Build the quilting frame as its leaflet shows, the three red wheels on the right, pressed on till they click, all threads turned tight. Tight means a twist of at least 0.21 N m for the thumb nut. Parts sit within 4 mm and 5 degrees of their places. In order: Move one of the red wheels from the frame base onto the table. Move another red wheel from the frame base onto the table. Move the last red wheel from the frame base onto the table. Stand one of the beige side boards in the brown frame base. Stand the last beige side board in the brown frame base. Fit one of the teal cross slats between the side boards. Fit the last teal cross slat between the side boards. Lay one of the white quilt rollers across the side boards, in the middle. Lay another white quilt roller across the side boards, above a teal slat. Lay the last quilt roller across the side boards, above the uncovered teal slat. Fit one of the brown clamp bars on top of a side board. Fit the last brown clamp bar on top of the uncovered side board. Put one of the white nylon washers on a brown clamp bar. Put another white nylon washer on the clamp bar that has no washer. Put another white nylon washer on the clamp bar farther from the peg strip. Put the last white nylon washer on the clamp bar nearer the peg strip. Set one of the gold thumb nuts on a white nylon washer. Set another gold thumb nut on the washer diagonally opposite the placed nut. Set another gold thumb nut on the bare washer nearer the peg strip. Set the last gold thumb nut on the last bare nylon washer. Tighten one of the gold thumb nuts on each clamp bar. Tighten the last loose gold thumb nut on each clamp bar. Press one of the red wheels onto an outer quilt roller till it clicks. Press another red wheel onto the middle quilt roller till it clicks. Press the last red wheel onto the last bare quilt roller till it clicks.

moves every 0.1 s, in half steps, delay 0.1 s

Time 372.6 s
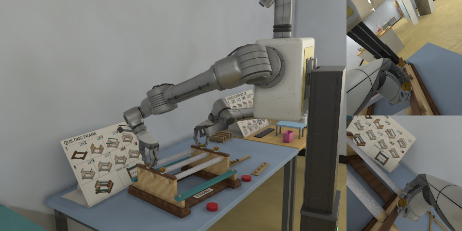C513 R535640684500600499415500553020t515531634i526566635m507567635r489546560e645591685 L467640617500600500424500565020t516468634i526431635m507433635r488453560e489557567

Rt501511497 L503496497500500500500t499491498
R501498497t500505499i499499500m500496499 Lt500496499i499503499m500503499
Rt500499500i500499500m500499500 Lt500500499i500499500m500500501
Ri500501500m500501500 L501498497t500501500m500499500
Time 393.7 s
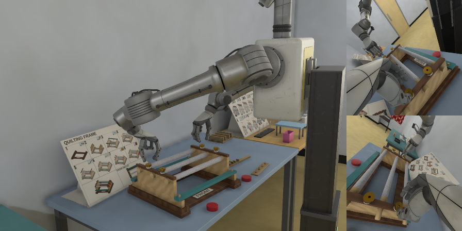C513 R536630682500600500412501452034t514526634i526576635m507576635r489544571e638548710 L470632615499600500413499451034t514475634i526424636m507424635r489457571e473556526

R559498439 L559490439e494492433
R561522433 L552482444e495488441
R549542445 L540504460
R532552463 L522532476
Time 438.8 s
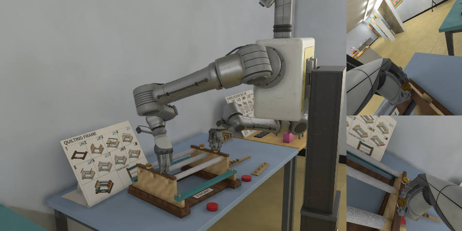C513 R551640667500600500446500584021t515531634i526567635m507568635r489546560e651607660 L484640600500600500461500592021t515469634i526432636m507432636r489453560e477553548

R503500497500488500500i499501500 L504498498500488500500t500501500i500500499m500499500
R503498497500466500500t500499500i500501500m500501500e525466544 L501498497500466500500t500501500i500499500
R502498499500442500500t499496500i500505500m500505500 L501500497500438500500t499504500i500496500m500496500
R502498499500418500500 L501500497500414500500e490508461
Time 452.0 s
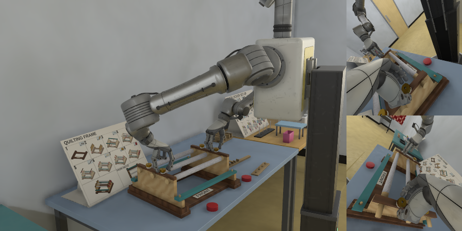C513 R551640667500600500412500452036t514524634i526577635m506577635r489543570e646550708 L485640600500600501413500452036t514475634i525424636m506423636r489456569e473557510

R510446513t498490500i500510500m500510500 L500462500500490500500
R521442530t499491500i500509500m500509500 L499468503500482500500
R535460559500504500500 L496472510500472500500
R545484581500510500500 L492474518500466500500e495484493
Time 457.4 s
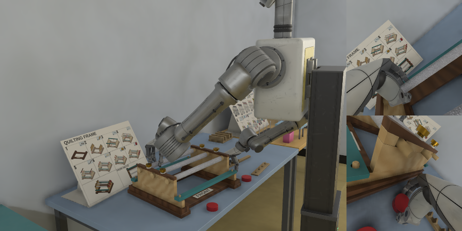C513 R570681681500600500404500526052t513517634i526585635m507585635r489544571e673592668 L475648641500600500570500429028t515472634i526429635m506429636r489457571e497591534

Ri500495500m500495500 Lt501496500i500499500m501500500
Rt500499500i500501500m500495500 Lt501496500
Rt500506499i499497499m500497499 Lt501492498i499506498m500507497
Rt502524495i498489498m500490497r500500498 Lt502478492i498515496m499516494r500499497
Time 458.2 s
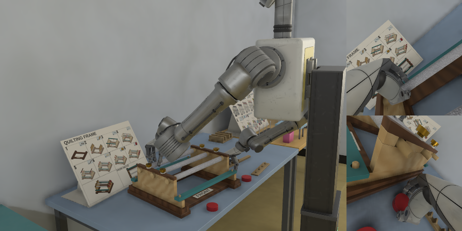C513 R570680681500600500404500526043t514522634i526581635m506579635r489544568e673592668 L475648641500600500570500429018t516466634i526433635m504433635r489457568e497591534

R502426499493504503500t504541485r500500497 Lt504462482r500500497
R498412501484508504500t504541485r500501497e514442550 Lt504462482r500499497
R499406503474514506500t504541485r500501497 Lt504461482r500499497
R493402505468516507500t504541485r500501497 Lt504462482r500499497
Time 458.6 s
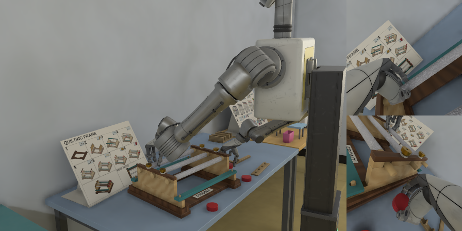C513 R570668681499600496404500528042t514522634i526581635m507579635r489544565e677583674 L475648641500600500570500429017t516466634i525433635m502433635r489456565e497591534

R493400503466518508500t504541485i497477494r500501497 Lt503461482
R486400504466518508500t504541485 Lt503462482r500499498
R484402504466518508500t504541485r500501499 Lt503461482
R479404507466518508500t504541485r500501499 Lt503462481r500498499
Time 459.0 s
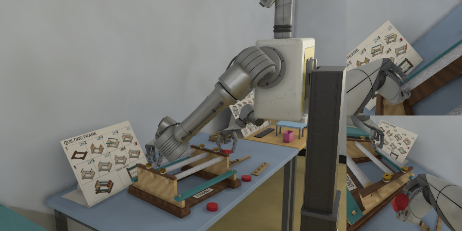C513 R568646682491596472409503541042t514522634i527581635m507579635r489545561e679568684 L475648641500600500570500428017t516466634i525433635m502433635r489455561e497591533

R475406508466518508500t504541485 Lt502461481
R468410511467518509500t504541485 Lt502462481
R460414514467518509500t504541485 Lt502462481
R451420518466518508500t504541485 Lt502462481
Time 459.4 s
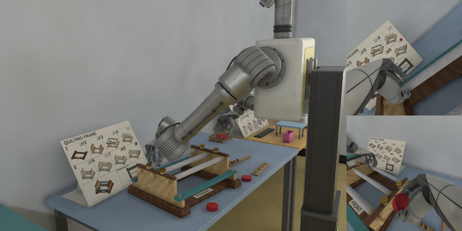C513 R562626683481586452414509551042t514522634i527581635m507579635r489546560e678553692 L475648641500600500570500428017t516466634i525433635m502433635r489453560e497591533

R445430525466518508500t504541485 Lt501462482
R437444537467518509500t504541485 Lt501462482i497522491
R433460547467518509500t504541485 Lt501462482
R438482560466518508500t504541485 Lt501462482
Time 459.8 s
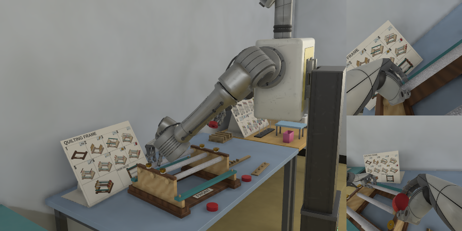C513 R550612688469570436421518558042t514522634i527581635m507579635r489546560e670545699 L475648641500600500570500428017t516466634i525433635m502433635r489453560e497591533

R447506570468520507500t504541485 Lt500462482m504522489
R462530574468520507500t504541485 Lt500462482
R482550572468518507500t504541485 Lt500462482m501520490
R503566564466518508500t504541485 Lt500462482m495517493
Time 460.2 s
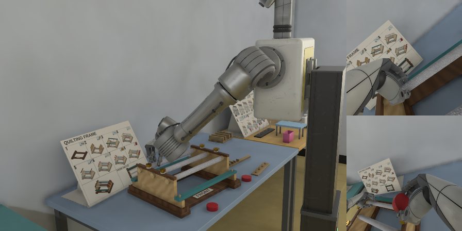C513 R538611700458554427427528562042t514522634i527581635m507579635r489546560e660550703 L475648641500600500570500429017t516466634i526433635m508433635r489453560e497591533

R519578551466520508500t504541485 Lt500462482
R528588536468520507500t504541485 Lt500462482m497519491
R533592523468520507500t504541485 Lt500462482
R535594505468518507500t504541485 Lt500462482m499520491
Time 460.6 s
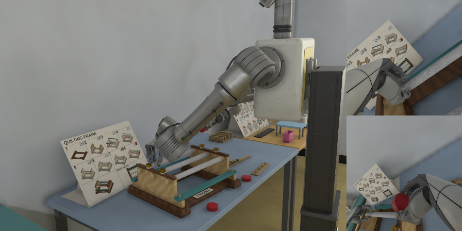C513 R539627714445529422434541563042t514522634i527581635m507579635r489546560e657570696 L475648641499600500570501429017t516466634i526433635m507433636r489453560e497591533

R532594489468518507500t504541485 Lt500462482
R516584472470518506500t504541485 Lt500462482
R494564455472518505500t504541485 Lt500462482m497519491
R477538449480512504500t504541485 Lt500462482
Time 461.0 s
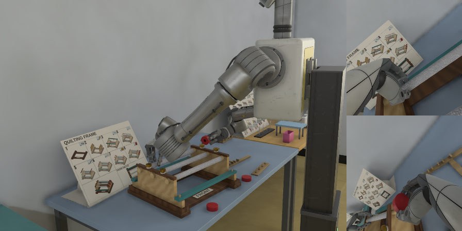C513 R544646713434508426439553560042t514522634i527581635m507579635r489546560e654588685 L475648641499600500570500429017t516466634i526433635m509433636r489453560e497591533

R468514455490506502500t504541485e484518487 Lt500462482
R474500470t504541485 Lt500462482m499520491
R488496486t504541485 Lt500462482
Rt504541485 Lt500462482
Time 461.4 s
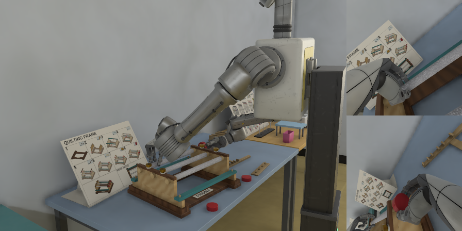C513 R538650705429499429442557558042t514522634i527581635m507579635r489546560e652593680 L475648641499600500570500429017t516466634i526433635m507433636r489453560e497591533

R501496497t504541485 Lt500462482
Rt504541485 Lt500462482
R500498494t504541485 Lt500462482
R498500486500504500500t504541485 Lt500462482
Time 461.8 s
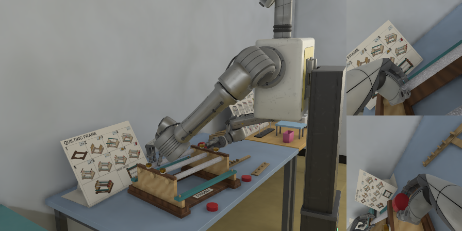C513 R538650705429500429442557558042t514522634i527581635m507579635r489546560e652593680 L475648641499600500570500429017t516466634i526433635m507433636r489453560e497591533

R497500482t504541485 Lt500462482
R496498484t504541485 Lt500462482
R493498488t504541485 Lt500462482
R488498486t504541485 Lt500462482
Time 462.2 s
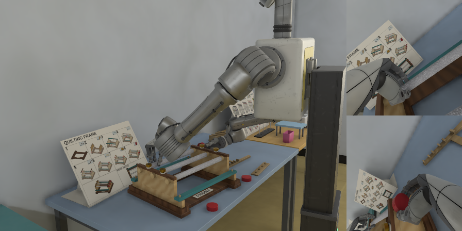C513 R537651703428500430443557559042t514522634i527581635m507579635r489546560e653593679 L475648641499600500570500429017t516466634i526433635m507433636r489453560e497591533

R489496485t504541485 Lt500462482
Rt504541485 Lt500462482
Rt504541485 Lt500462482
R501498497t504541485 Lt500462482
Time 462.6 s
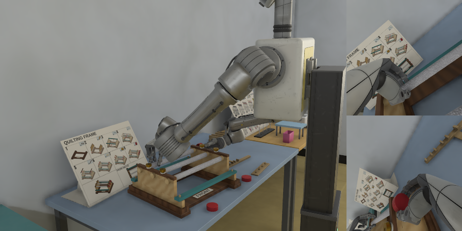C513 R535651700428500430443557559042t514522634i527581635m507579635r489546560e652594679 L475648641499600500570500429017t516466634i526433635m507433636r489453560e497591533

Rt504541485 Lt500462482
R498498494t504541485 Lt500462482
R494496492t504541485 Lt500462482
R491496489t504541485 L504498498t500462482
R491496489t504541485 L506498500t500462482
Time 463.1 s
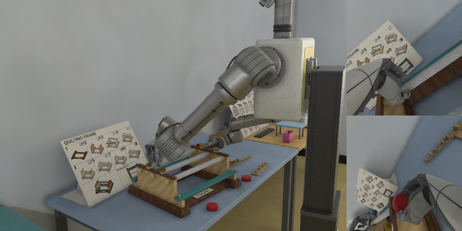C513 R535651700428499430443557559042t514522634i527581635m507579635r489546560e652594679 L475648641499600500570500429017t516466634i526433635m507433636r489453560e497591533

R491498489t504541485 L508498503t500462482
R489498485t504541485m499479493 L511498506t500462482
R486496482t504541485 L514498507t500462482e501496513
R485496480t504541485m498480493 L515498509t500462482e501498513
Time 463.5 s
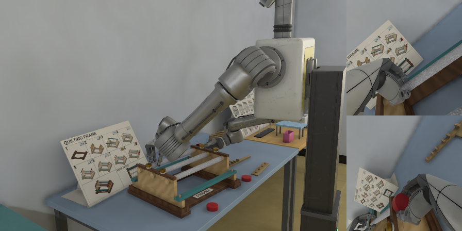C513 R534651699428500431443557559042t514521634i527581635m508579635r489546560e652594679 L475648641499600499571500429017t516466634i526433635m507433636r489453560e497591534

R485496480t504542486i497478495 L517498510t500462482m499519491e504500514
Rt504542486 Lt505461482i497521492m499521490
R489498483t504541486 L514498507t505461482
R493498488t504541486 L510498504t505461482
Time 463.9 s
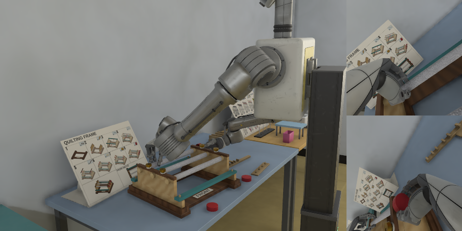C513 R534651699428500431443557559042t514521634i526580635m506579635r489546560e652594679 L475648641499600499571500429017t516466634i526433635m509433636r489453560e497590534

R496496491t504542486 L509498501t505461482m495520490
R500496496t504542486 L506498498t505461482
R504498498t504541486 L502500495t505461481
R505498502t504541485 L500500494t505461481m499521489
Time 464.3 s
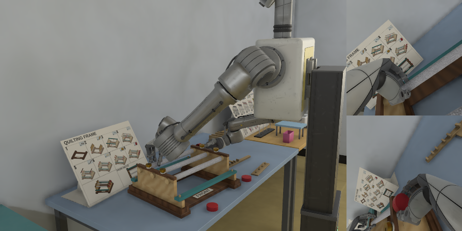C513 R534651699428500430443557559042t514521634i526581635m506579635r489546560e652594679 L475648641499600500571500429017t516466634i526433636m506433636r489453560e497590534

R505498502t504541485 L499500492t504462482i496521491
R505498502t504541485 Lt504462482
Rt504542485 Lt504462482
Rt504542485 Lt504462482
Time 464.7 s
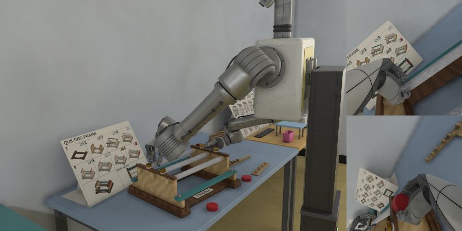C513 R534651699428499430443557559043t514521634i526581635m506579635r489546560e652594679 L475648641500600500570500429017t516466634i525433636m506433636r489453560e497590533

Rt504542485 Lt504462482
Rt502522495i498489498m500489497 Lt501480493i498511496m500511495
R502498499t500500499i500499500m500499500 L500498496t500501500i500501500m500501500
Rt500499500i500501500m500501500 Li500499500m500499500
hold
R503496497t500501500i500501500m500501500 L500500496t500500499i500500499
Rt500501500i500501500 Lt500501500i500499500m500500499
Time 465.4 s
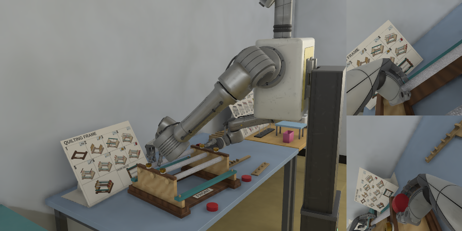C513 R534651699428500430443557559047t513518634i526583636m506581636r489546560e652594679 L475648641500600500570500429022t516468634i526430636m506430636r489453560e497590533

R501498497t499496500i500504500m500505500r500500501 Lt499504500i500496500m499496500
Rt499492500i500508500m500509500r500498505 Lt499508500i500492499m500492499r500502505
Ri499508500m500509500r500497507 Lt499506500i500494499m500492499
Rt499496500i499504500m500504500r500497507 Li500497500m501496500r500501506
